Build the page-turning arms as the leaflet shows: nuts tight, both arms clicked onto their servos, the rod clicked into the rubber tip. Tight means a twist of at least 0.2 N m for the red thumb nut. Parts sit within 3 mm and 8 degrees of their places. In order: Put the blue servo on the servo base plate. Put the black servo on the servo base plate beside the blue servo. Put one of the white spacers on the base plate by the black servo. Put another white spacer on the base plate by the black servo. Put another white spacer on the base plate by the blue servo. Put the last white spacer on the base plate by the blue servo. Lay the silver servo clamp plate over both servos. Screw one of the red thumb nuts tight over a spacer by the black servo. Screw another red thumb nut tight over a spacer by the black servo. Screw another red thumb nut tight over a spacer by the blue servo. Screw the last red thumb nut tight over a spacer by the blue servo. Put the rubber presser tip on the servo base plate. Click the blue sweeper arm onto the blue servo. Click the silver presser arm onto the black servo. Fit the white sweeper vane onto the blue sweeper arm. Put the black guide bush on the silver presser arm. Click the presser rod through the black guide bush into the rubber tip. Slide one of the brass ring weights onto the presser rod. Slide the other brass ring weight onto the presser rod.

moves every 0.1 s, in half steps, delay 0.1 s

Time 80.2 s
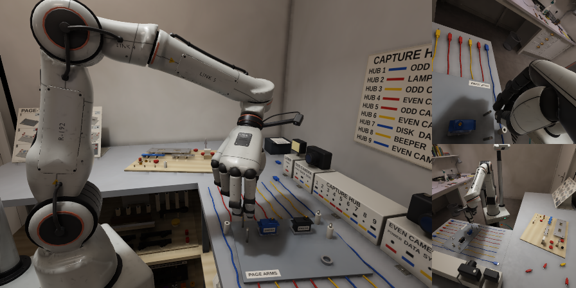C515 R518569360499600500462500408000t522559675i534574678m509575676r486559583l469558576e435476353

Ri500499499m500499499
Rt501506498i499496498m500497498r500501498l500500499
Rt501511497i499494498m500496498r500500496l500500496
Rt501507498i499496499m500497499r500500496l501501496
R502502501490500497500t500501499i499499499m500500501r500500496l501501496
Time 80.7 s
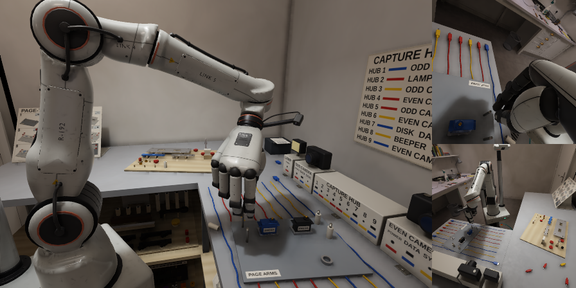C515 R518569360499600500462500408000t521560676i534572678m509574677r486557591l470556582e435476353

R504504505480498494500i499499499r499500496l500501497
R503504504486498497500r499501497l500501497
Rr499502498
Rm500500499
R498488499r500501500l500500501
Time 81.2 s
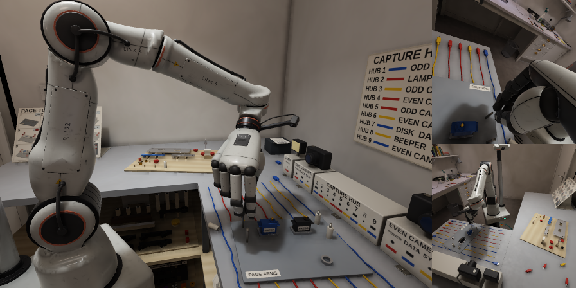C515 R519570360501600491462493408000t521558676i533573678m509574678r486558585l470558577e437477355

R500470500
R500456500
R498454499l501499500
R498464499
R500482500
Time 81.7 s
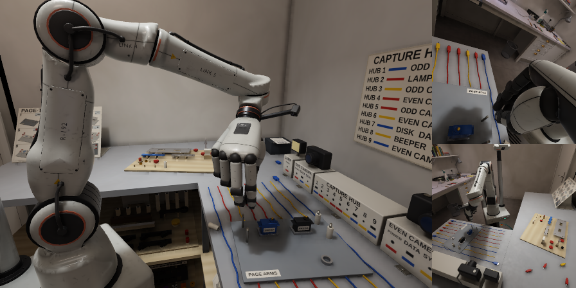C515 R518562360502600492462493408000t521559676i533573678m509574677r486559586l469557578e434476354

hold
hold
hold
R498500499t500500501i500502501m500499500
Rt500486504i503519505m499493493r500500501
Rt500467506i497544505m497481465r500499503l501500501
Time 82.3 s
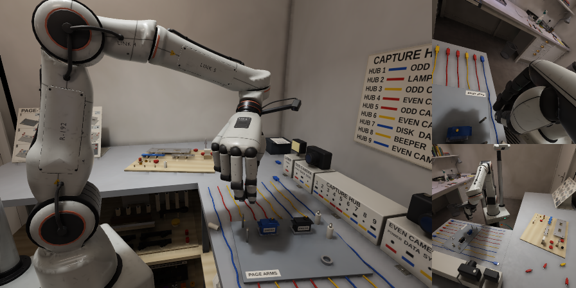C515 R518560360501600492462493408000t521558676i533574678m509574677r486559586l470557578e434476354

Rt501450502i493557500m498485442r500498504l500500502
Rt501445496i489548495m501497449r500499507l500500504
Rt500461494i493530493m502506470r500499504l500500504
Rt499479495i494513496m502505489r500500503
Ri497505498m501503495l500500502
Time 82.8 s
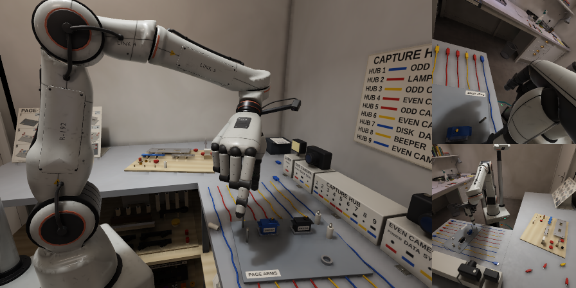C515 R518560360501600492462493408092t522489677i524643678m508560608r486557593l469557582e434476354

Rt500497499l500499501
Rl501499501
Rl501499501
hold
R494504504500500496500t500510502i500496501
R477520518497504485500t500515502i500490501
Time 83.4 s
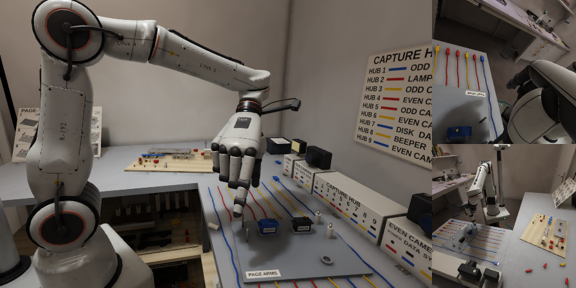C515 R518560360502600492462493408098t521484675i522646677m509562606r486557594l470555584e434476354

R463534533492508476500t500515501i500489500
R457540536490510470500t500511500i500491499
R457542536490510470500t500510500i500491500
R457544536491510473500t500511500i500488500
R459546535491510473500t500511500i500488500
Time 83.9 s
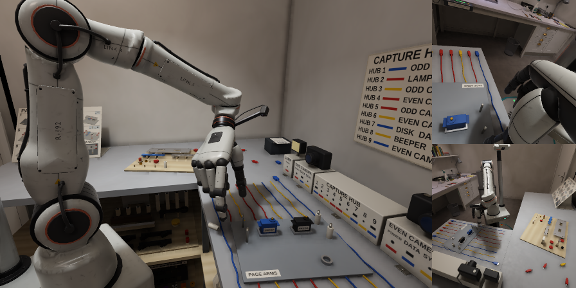C515 R510570369525595483454496411067t522507677i522627678m509562606r486557594l470555584e428475353

R462548535492510476500t500510500i500489500
R467550530493508478500t500508498i499488492
R476550521496506487500t500508493i500488486
R485540512499504493500t500509486i502489480
R494520504t500507487i502490487
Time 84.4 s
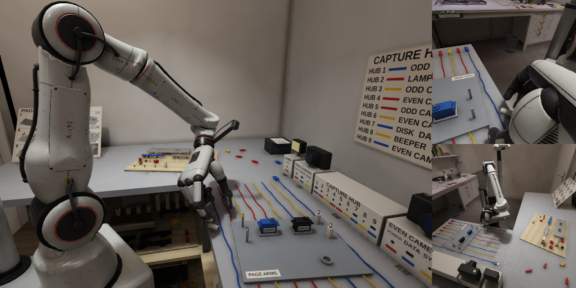C515 R502583376542586473446499416039t522523672i522605666m509562606r486557594l470555584e430476358

Rt500504491i502490494
Rt501507491i501491499
R501500498t502511493
Rt502510496
Rt501507499
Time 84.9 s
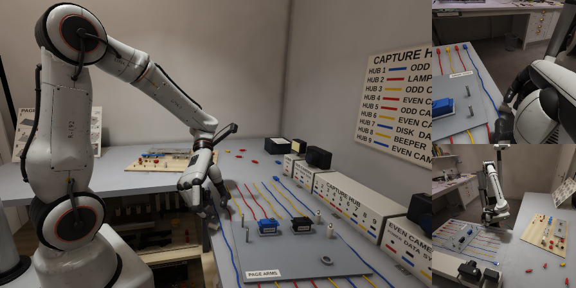C515 R501585377542587473446500416018t523537655i524591656m509562605r486557594l470555584e430476359

Rt501503500
hold
Rt500498500i500498500
R496502494t500503498i501494498m500500497r500501498l500500498
R491508486t500501499i500498499m499500500r500501500l501500500
R488512480t500501500i500502500m500500501r500500501l500500501
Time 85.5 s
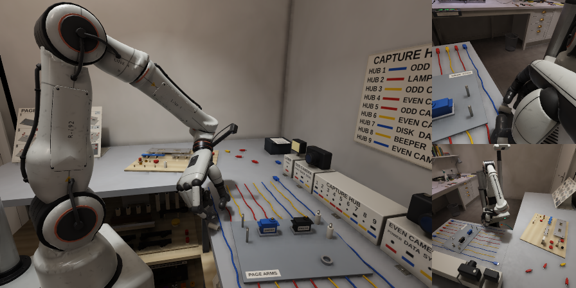C515 R501585376542587473446500416011t524543654i525588655m509562604r486557593l470555583e430476359

R489514478500498500500t500500501m500500502
R490510484
hold
hold
R500500500
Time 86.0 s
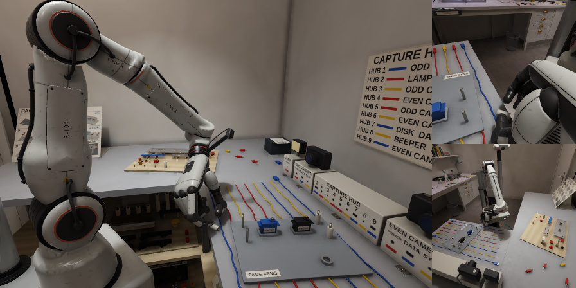C515 R499588372543587474447500415012t524543655i525591656m509562605r486557594l470555585e428476357

R501510498
R501522498
R501526498
R500522500
R500512500
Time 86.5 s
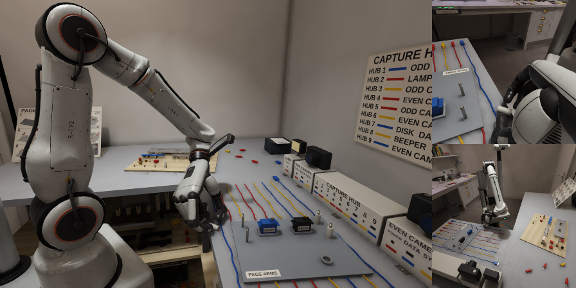C515 R499592372542587473447500415012t524543655i525591656m509562605r486557594l470555585e430476359

R498504499
hold
hold
Rt500503500i500498501
Rt500506500i500496501
Ri500495500
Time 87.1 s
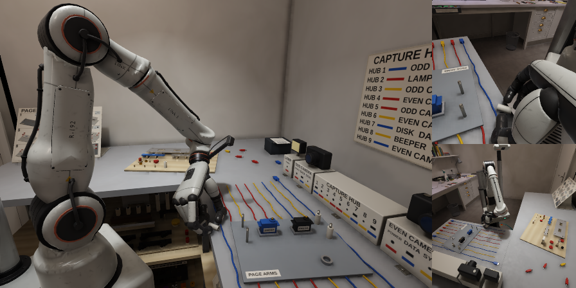C515 R499594372542587474447500415011t524544655i525590656m509562605r486557594l470555585e431476360

Ri501494500
Rt500502500i501495500
Ri501495500
Rt500503500i500494500
Rt500503500i500495500
